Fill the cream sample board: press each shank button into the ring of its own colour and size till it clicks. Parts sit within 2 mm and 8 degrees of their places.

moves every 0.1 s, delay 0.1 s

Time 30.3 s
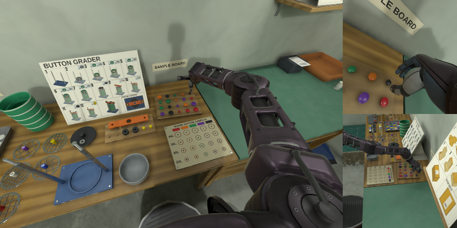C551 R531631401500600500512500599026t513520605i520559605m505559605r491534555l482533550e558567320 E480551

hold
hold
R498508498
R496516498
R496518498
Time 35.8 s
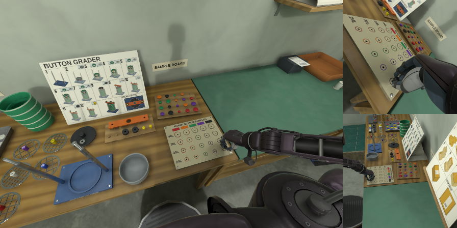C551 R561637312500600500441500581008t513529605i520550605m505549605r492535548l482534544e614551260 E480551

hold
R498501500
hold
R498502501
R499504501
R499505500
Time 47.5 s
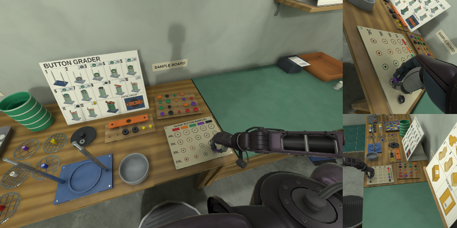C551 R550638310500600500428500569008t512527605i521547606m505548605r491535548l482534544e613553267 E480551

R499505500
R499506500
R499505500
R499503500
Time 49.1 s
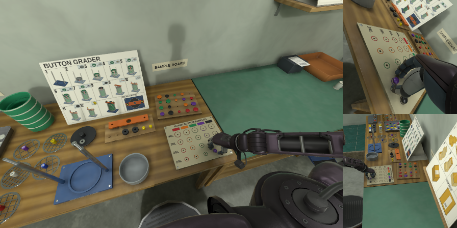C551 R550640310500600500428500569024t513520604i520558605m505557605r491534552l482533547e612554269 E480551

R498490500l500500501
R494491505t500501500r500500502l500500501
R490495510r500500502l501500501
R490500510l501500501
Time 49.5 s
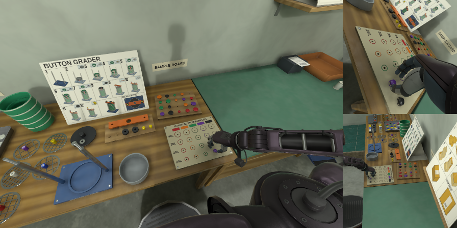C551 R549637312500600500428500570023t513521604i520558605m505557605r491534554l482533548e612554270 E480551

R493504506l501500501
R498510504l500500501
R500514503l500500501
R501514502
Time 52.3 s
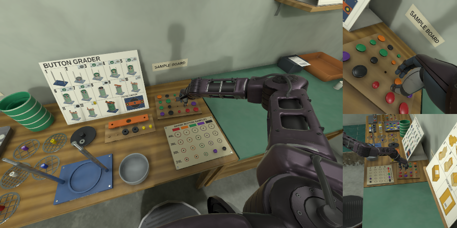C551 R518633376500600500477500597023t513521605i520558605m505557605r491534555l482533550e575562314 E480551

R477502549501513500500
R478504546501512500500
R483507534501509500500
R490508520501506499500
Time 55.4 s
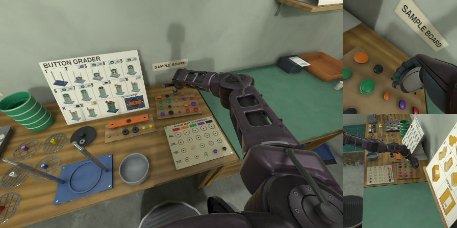C551 R510634392500600500491500600008t513529605i520549605m505549605r492534551l482533546e558565320 E480551

R520496444500484501500i499495499r500501498l500501498e558488481
R519498443499483501500
R518499443499483500500
R519500444499484500500
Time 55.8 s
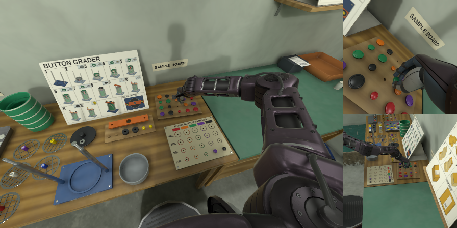C551 R516632374500600501473499596008t513528605i521549606m506549605r492535550l482534545e574562315 E480551

R519501443499484500500r500501499
R519501444499484500500
R519500444499483500500
R519500444500483500500
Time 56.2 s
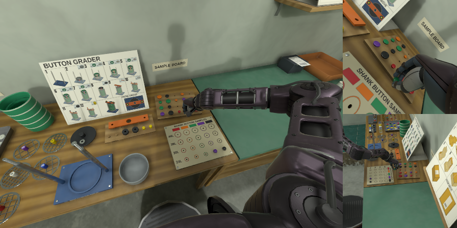C551 R525633350500600501451499587008t513528605i521549606m506549605r492536549l482534544e593561300 E480551

R519500443500483500500
R519501443499484499500
R519501444499484499500
R519503445499484500500
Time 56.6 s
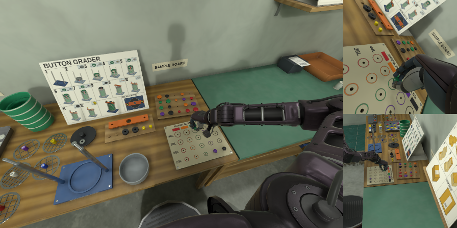C551 R531633331500600501435499576008t513528605i521549606m506549605r492536548l482534544e602559290 E480551

R519507445499484500500
R516510454499486500500
R510512469500490500500
R504509484
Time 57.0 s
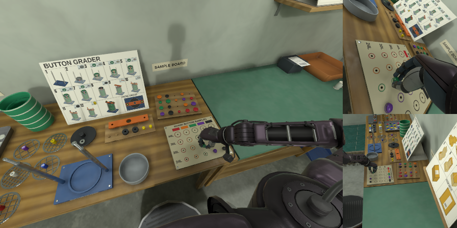C551 R539635311500600500421500561008t513528605i521549606m506549605r492536548l482534544e610556275 E480551

R501505494
R499502498
hold
hold
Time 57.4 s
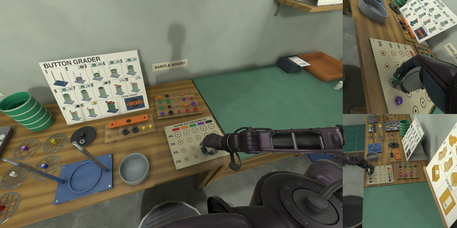C551 R540637307500600501418499558008t513528605i521549606m506549605r492536548l482534544e611556273 E480551

R499501500
R499503501t502509497
R499505500
R499506500
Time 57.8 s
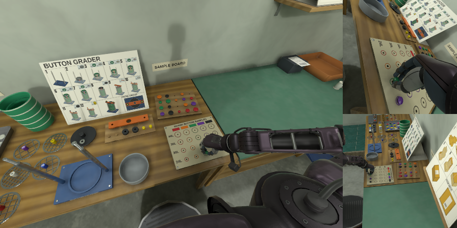C551 R540638307500600500418499558008t513528605i521549606m506549605r492536548l482534544e611556274 E480551

R499506500
R499505500
hold
R499501500500499500500
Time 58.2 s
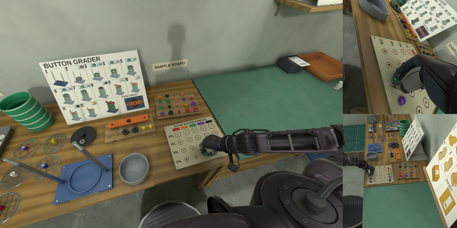C551 R540640307500600500418500558007t514528605i521549606m506549605r492536548l482534544e610557275 E480551

hold
hold
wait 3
R498501500
hold
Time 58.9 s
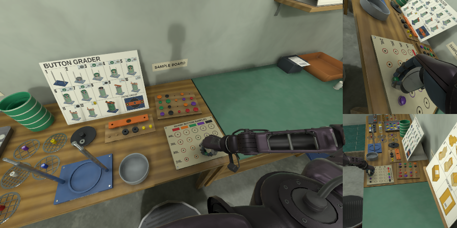C551 R540640307500600500418499557007t514528605i521549606m506549605r492536548l482534544e610557276 E480551

hold
hold
Rt501504499i499498499m500498499
Rt500501500i500499500m500499500
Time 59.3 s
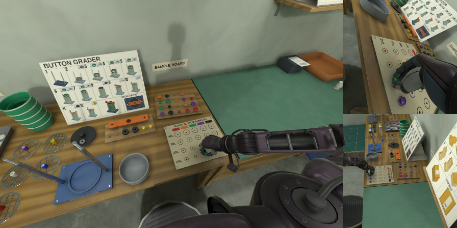C551 R540640307500600500418499557008t514528605i521548606m506548605r492536548l482534544e610557276 E480551

Rt500498500i500502500m500502500
Rt500496500i500505500m500505500
Rt500493500i501510500m500509500r500500501l500500501
Rt500493499i500509499m500509500l500499503
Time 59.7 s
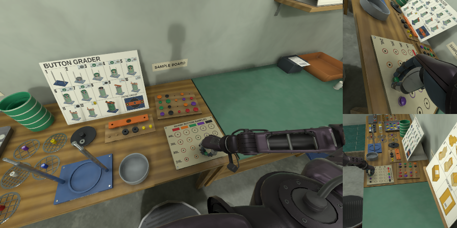C551 R540640307500600500418499557013t513525605i521551606m506551605r492536548l482534544e610557276 E480551

Rt499493499i499505499m500505500r500497503
Rt499496500i499501500m500501500r500498503
R499497500t499501500r500499503l500500501
R499491500r500500502l500500501
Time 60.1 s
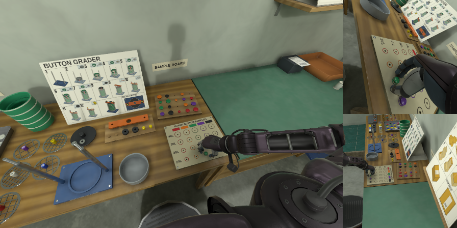C551 R540640307500600500418500557027t513518604i520558605m506558605r492533552l482533547e610557276 E480551

R496489503t500503500i500499500r500500502l500500501
R490492507r500500502l500500501
R488498509l501500501
R490503507r500500502l501500501
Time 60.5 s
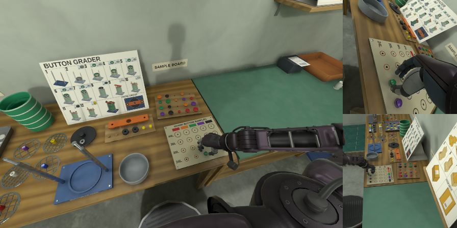C551 R538637309500600500418499557023t513521604i520557605m506557605r492534554l481533548e609557277 E480551

R495508504l500500501
R499513503l500500501
R501515502
Rt501503500
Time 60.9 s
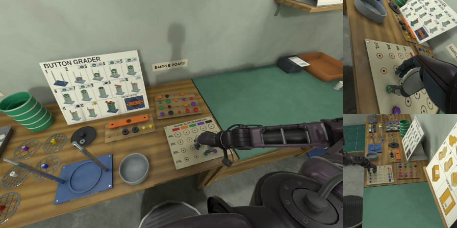C551 R536639311500600501418499557025t512519604i520557605m506557605r492533555l482533549e608558281 E480551

R502508502
R501496502500501500500t503503501
R500490501t503503502l500500501
R499490500
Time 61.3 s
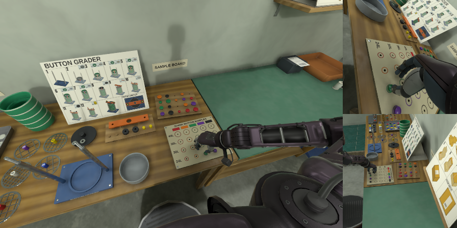C551 R536638311501600499418501557023t512521604i520557605m506557605r492533556l482533549e608558280 E480551

R499494498t500500501
Rt499499500
hold
R499499502
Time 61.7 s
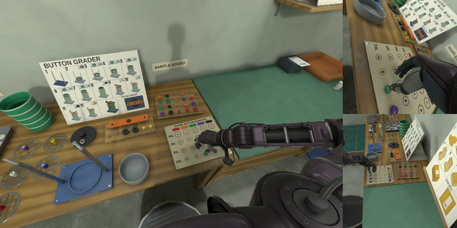C551 R536636310500600500418500557022t513522605i520557605m506557605r492533556l482533550e609557278 E480551

R496497511500503500500
R492495521500506500500
R486494534500510500500
R483495545500513500500
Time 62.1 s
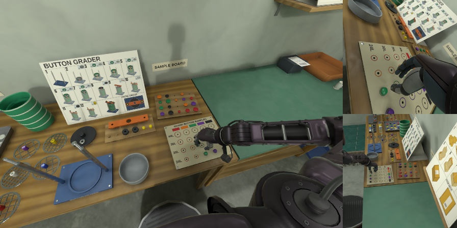C551 R535635314500600500420500560023t512522605i520557605m506557605r492533556l482533550e608558280 E480551

R482497550500515500500
R481498551500516500500
R482499550501515500500
R482499550501515500500e473506531
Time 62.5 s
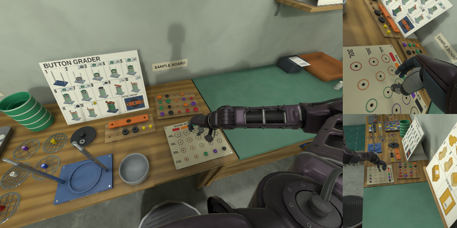C551 R529633332500600499433500574023t512522605i520557605m506557605r492533556l482533550e600561292 E480551

R482499550501515500500e470504531
R481499550500515500500
R481500550501515500500
R482500550501515500500
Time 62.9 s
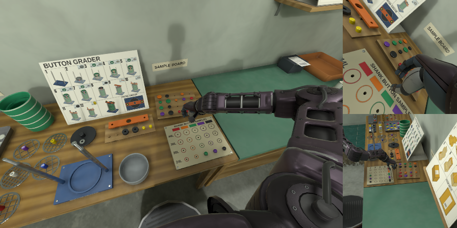C551 R521633354500600499451500587023t512522605i520557605m506557605r492533556l482533550e586563306 E480551

R483500549501515499500
R482499550501515499500
R482501550501515500500
R482504548501515500500e452506520
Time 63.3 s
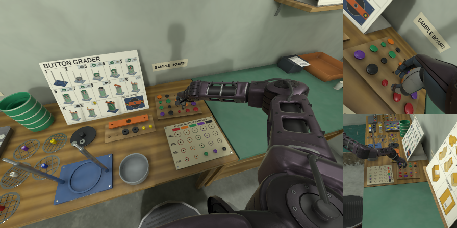C551 R514633374500600500470500595023t512522605i520557605m506557605r492533556l482533550e570566315 E480551

R487507535501511500500
R492508521501507499500
R497506509
hold
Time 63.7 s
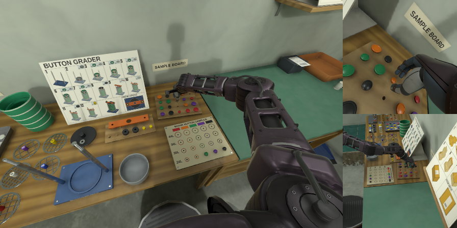C551 R510636386500600500483500598023t512522605i520557605m506557605r492533556l482533550e560568319 E480551

hold
R500500498
hold
R500504498t500507499i500494500m500495500
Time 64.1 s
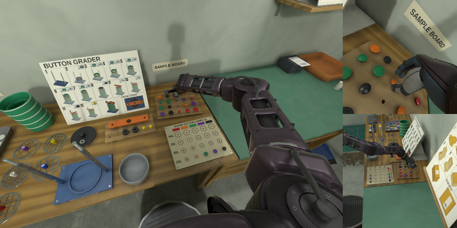C551 R510637387500600500483500599023t512522605i520557605m506557605r492533556l482533550e559569319 E480551

R500510499
R500512499i500494500m500495500
R500507499t500504500i500494500m500495500
R500502499t500499500i500494500m500495500
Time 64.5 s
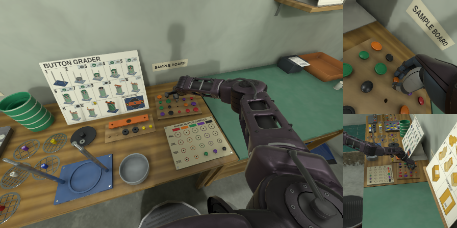C551 R510640387500600500483500599011t512527604i520551606m506552605r492533556l482533550e558571319 E480551

Ri500494500m500495500
Rt501503499i499497499m500499499
Rt501510497i499497498m500499498r500501498l501500498
Rr500500497
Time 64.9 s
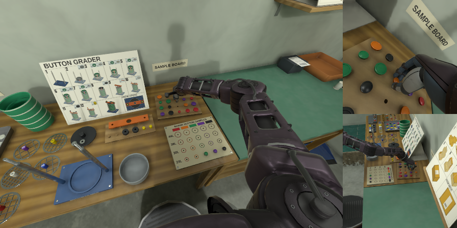C551 R510640388500600501483499599010t512526605i521548606m506549606r492533556l482533550e558571319 E480551

R500501498i499496499m499497499
R500496498t501508498r500500498l500500498
R500490497i499495498r500500498l500500498
R501485492500498500500t501507499r500500498
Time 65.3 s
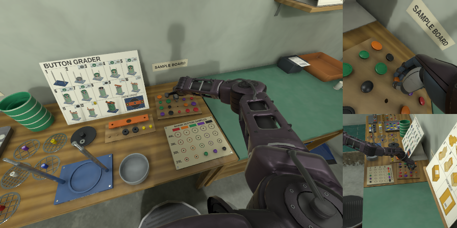C551 R510640387500600500483500599008t512529604i520549606m505550605r492534553l482533548e558571319 E480551

R503483484500495500500
R508486468500489500500t501505499i499497499m500498499r500501498l500500498
R511490453500485500500
R513494444500482500500t501506498l500501499e546490480
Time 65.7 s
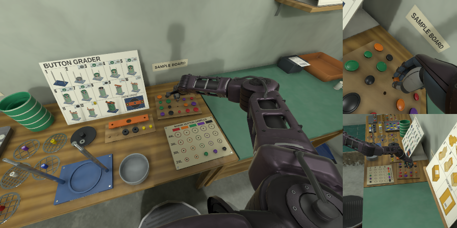C551 R511634381500600500476500597008t512528605i520548605m505550605r492534551l482533546e566567317 E480551

R513497442499481500500t501507498i499496499r499501499l500501499e543490478
R513500442499480500500t501508498i499495499m500497499e540492476
R513500443499481500500e536494475
R513500443499481500500r500501499e533495474
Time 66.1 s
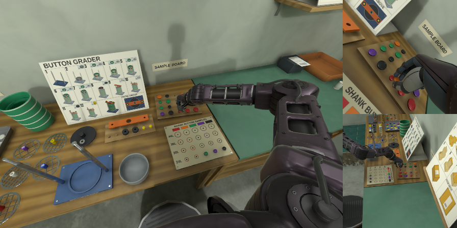C551 R516633360500600501453500588008t512528604i520549606m505550605r491535549l482534545e582564309 E480551

R513500442499480500500e531494473
R513501442499480500500e529494472
R513500442499481500500e528492471
R513501442499481500500
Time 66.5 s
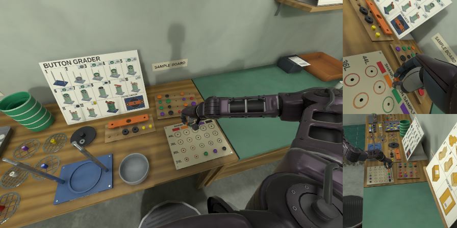C551 R522633335500600501430500572008t512528605i520549606m505550605r491536549l482534544e597561296 E480551

R512501441500480500500
R513506442500480500500
R512509445499482500500
R509512459499486500500
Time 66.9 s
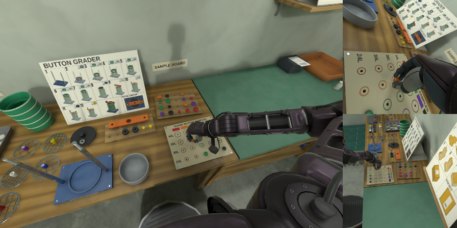C551 R527634313500600501414499551008t512528605i520549606m505550605r491536549l482534544e605559284 E480551

R504511475499491500500
R501507490t500507498i500496499
Rt500506498i500497499m500498499
Rr500499501
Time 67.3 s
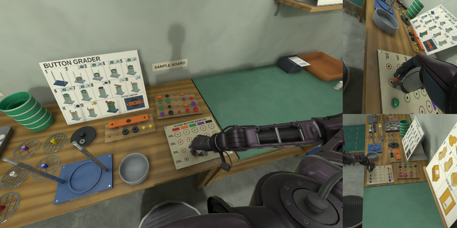C551 R529637304500600500409499542008t512528605i520549606m505550605r491536549l482534544e606559282 E480551

R499500499l500500501
hold
hold
R499501499
hold
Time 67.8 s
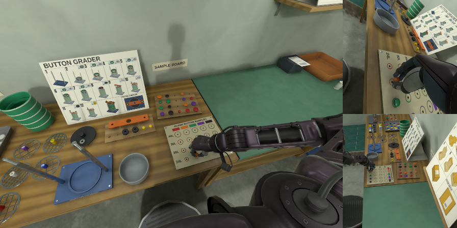C551 R529637304500600500409500542008t512528604i521548606m505550605r491535550l482534545e606559282 E480551

R500502499
R499502499
R499504499
R499505499
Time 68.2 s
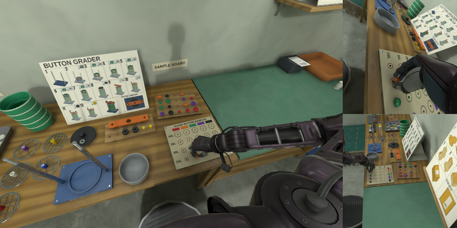C551 R529638304500600500409500542008t512528604i521548606m505550605r491535550l482534545e606559282 E480551

R499505500
R499505500
hold
hold
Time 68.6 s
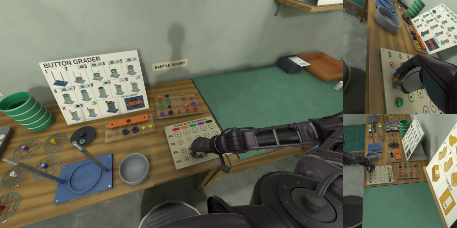C551 R529640304500600500409500542008t512528604i520548606m505550605r491535550l482534545e606560283 E480551

hold
Rt501503499i499498499m500499499
Rt501500500i500499500m500499500
Rt500498500i500502500m500502500
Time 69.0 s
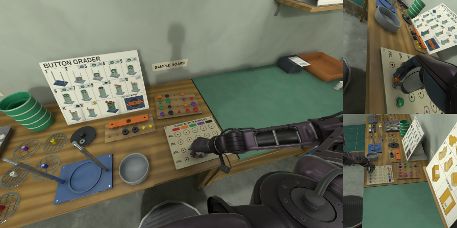C551 R529640304500600500409500542009t512528604i520549606m505551605r491535550l482534545e606560283 E480551

Rt500496500i500504500m500504500
Rt500493500i500510500m500508500r500500501l500500501
Ri500508500m500506500r500499502l501499502
Rt501497500m500503500r500498503l501499503
